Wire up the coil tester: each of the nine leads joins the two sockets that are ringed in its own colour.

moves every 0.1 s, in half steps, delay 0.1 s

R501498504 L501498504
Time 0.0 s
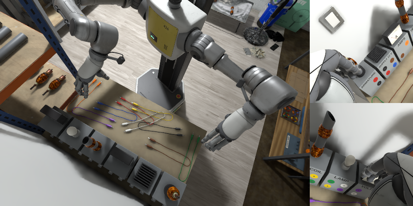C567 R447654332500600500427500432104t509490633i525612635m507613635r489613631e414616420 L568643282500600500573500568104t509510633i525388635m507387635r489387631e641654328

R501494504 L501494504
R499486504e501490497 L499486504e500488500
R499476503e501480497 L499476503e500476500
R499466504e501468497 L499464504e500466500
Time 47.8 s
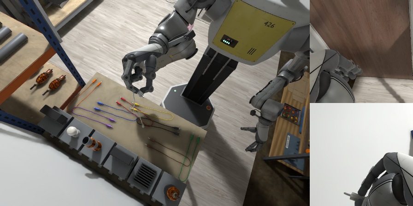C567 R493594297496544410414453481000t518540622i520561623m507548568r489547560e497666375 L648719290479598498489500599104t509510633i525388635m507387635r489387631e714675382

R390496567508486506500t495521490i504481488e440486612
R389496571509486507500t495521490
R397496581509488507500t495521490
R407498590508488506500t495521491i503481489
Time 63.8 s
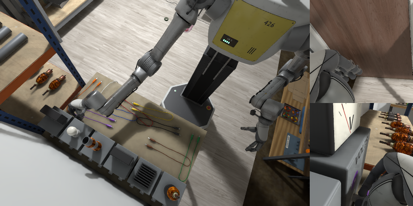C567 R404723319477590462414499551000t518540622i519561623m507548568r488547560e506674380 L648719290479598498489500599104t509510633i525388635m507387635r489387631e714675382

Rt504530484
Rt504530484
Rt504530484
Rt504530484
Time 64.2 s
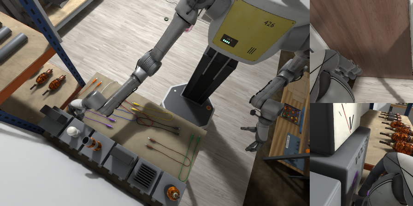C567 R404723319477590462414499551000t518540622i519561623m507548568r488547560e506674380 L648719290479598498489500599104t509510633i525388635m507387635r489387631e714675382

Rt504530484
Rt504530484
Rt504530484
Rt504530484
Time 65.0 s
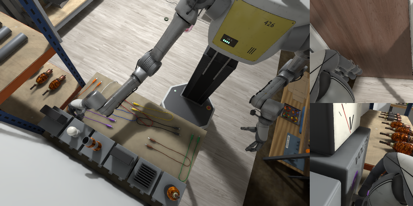C567 R404723319477590462414499551000t518540622i519561623m507548568r488547560e506674380 L648719290479598498489500599104t509510633i525388635m507387635r489387631e714675382

Rt504530484
Rt504530484
Rt504530484
Rt504530484
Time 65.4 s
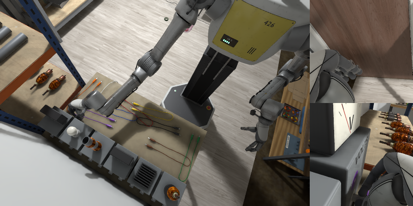C567 R404723319477590462414499551000t518540622i519561623m507548568r488547560e506674380 L648719290479598498489500599104t509510633i525388635m507387635r489387631e714675382

Rt504530484
Rt504530484
Rt504530484
Rt504530484
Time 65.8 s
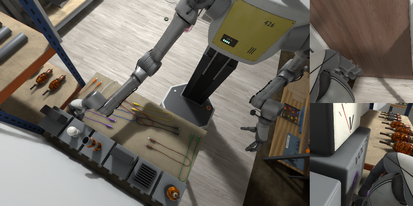C567 R404723319477590462414499551000t518540622i519561623m507548568r488547560e506674380 L648719290479598498489500599104t509510633i525388635m507387635r489387631e714675382

Rt504530484
Rt504530484
Rt504530484
Rt504530484
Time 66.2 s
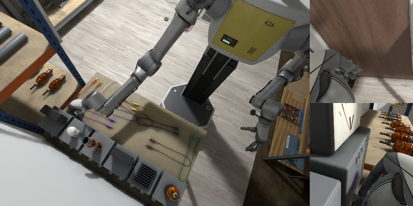C567 R404723319477590462414499551000t518540622i519561623m507548568r488547560e506674380 L648719290479598498489500599104t509510633i525388635m507387635r489387631e714675382

Rt504530484
Rt504530484
Rt504530484
Rt504530484
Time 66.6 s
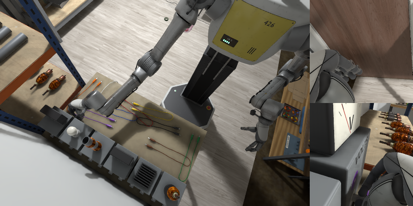C567 R404723319477590462414499551000t518540622i519561623m507548568r488547560e506674380 L648719290479598498489500599104t509510633i525388635m507387635r489387631e714675382

Rt504530484
Rt504530484
Rt504530484
Rt504530484
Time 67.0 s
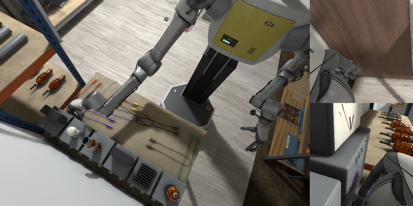C567 R404723319477590462414499551000t518540622i519561623m507548568r488547560e506674380 L648719290479598498489500599104t509510633i525388635m507387635r489387631e714675382

Rt503530484i506475482
Rt503530484
Rt503530484
Rt503530484
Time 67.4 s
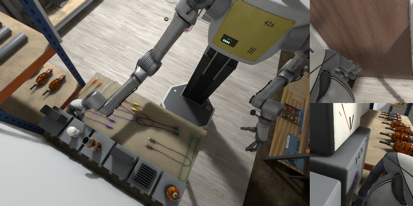C567 R404723319477590462414499551000t518540622i519561623m507548568r488547560e506674380 L648719290479598498489500599104t509510633i525388635m507387635r489387631e714675382

Rt503530484
Rt503530484
Rt503530484
Rt503530484
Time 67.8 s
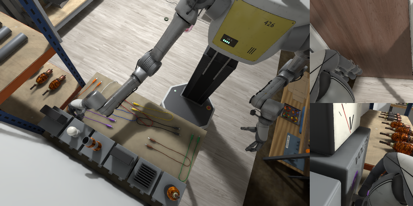C567 R404723319477590462414499551000t518540622i519561623m507548568r488547560e506674379 L648719290479598498489500599104t509510633i525388635m507387635r489387631e714675382

Rt503530484
Rt503530484
Rt503530484
Rt503530484
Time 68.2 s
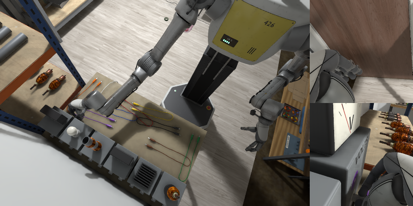C567 R404723319477590462414499551000t518540622i519561623m507548568r488547560e506674379 L648719290479598498489500599104t509510633i525388635m507387635r489387631e714675382

Rt503530484
Rt503530484
Rt503530484
Rt503530484
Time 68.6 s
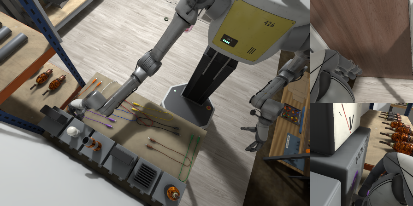C567 R404723319477590462414499551000t518540622i519561623m507548568r488547560e506674379 L648719290479598498489500599104t509510633i525388635m507387635r489387631e714675382

Rt503530484
Rt503530484
Rt503530484
Rt503530484
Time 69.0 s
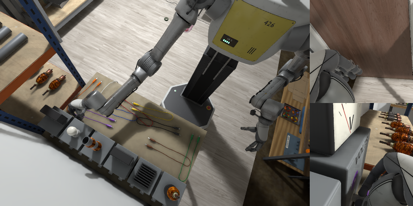C567 R404723319477590462414499551000t518540622i519561623m507548568r488547560e506674379 L648719290479598498489500599104t509510633i525388635m507387635r489387631e714675382

Rt503530484
Rt503530484
Rt503530484
Rt503530484
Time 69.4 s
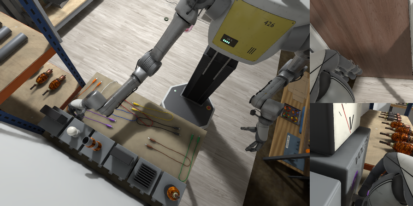C567 R404723319477590462414499551000t518540622i519561623m507548568r488547560e506674379 L648719290479598498489500599104t509510633i525388635m507387635r489387631e714675382

Rt503530484
Rt503530484
Rt503530484
Rt503530484
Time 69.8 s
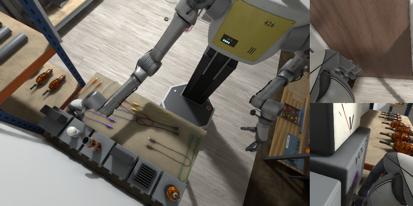C567 R404723319477590462414499551000t518540622i519561623m507548568r488547560e506674379 L648719290479598498489500599104t509510633i525388635m507387635r489387631e714675382

Rt503530484
Rt503530484
Rt503527487i505477485
R497498492t501513495i502489494
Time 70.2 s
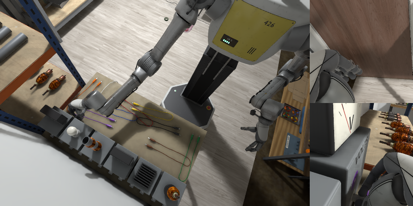C567 R404723319477590462414499551000t518540622i519561623m507548568r488547560e506674379 L648719290479598498489500599104t509510633i525388635m507387635r489387631e714675382

R499498498t500499500i500499500
R500498500500502500500i500501500
R503498501t500499500
R503500501t500499500i500501500
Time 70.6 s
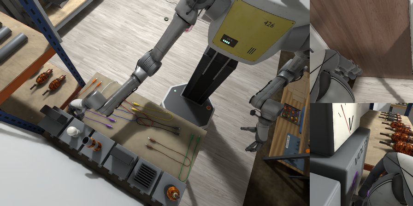C567 R403723319477590462414499551000t518538622i519561623m507548568r488547560e506674380 L648719290479598498489500599104t509510633i525388635m507387635r489387631e714675382

Rt500498500i500502500
Rt499494500i499506500m500500502r500499502
R503496503t499491500i499510500m500499506r500498505
R505486507t499494500m500500506r500499506
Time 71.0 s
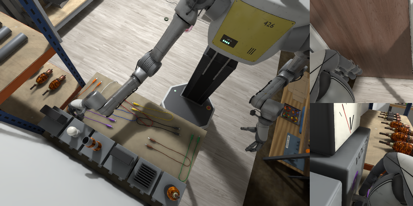C567 R404723319477590462414499551004t517536622i519565623m507548568r488547561e506675380 L648719290479598498489500599104t509510633i525388635m507387635r489387631e714675382

R507472513i499504501m500500507r501499506
R513456525i500500501m500500506r501499505
R522444537m500499505r501498504
R529444539500490500500i500499500m500499503r500499503
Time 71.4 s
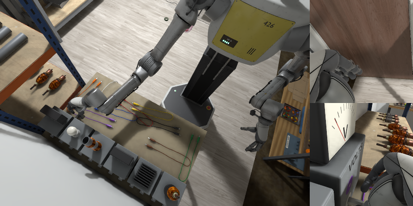C567 R405718321477590462414499551014t516530622i518572624m507548577r489545568e508677382 L647719290479598498489500599104t509510633i525388635m507387635r489387631e714675382

R533452533498474501500m500500502
R535470520497458499500e508524569
R534482507496448499500e497516575
R533492497496442499500
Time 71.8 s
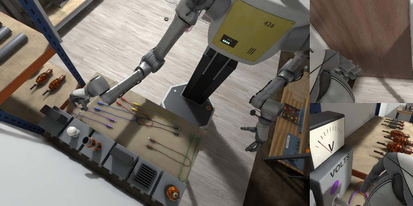C567 R411709327483589458407500537013t516530622i518572624m507547580r489544571e512682393 L648719290479598498489500599104t509510633i525388635m507387635r489387631e714675382

R531496493496440499500
R531500491495438498500
R530502489495438498500
R529504487496438495500
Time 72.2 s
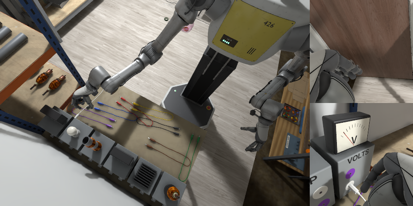C567 R419708326502588453400500497013t516530622i518572624m507547580r489544571e509683407 L647719290479598498489500599104t509510633i525388635m507387635r489387631e714675382

R529504486496440495500
R526506484498440494500
R526506482497440492500
R525506481497440492500
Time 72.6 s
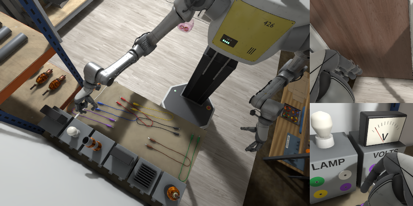C567 R425710323524587457410503456013t516530622i518572624m507547580r489544571e499677417 L647719290479598498489500599104t509510633i525388635m507387635r489387631e714675382

R526508482500442494500
R526514482500450494500
R526524482501460496500
R522530484499472496500
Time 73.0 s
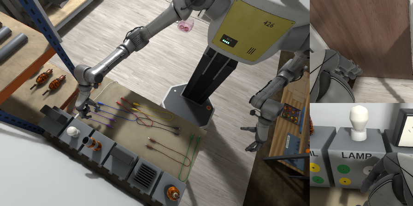C567 R431712319542586470434506425013t516530622i518572624m507547580r489544571e488668416 L647719290479598498489500599104t509510633i525388635m507387635r489387631e714675382

R517528488499486498500
R511520496
R506508500
R503500501500500500500
